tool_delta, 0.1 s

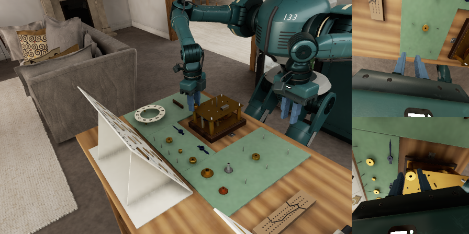R 20 523 840, -1 100 0, 56 0 83, 34. L 287 450 615, 0 100 0, -47 0 88, 22. Base. Camera 621, -6 56 83, 99 10 0

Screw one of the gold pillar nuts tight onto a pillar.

R500500500500500445500 L500500500 B500500500
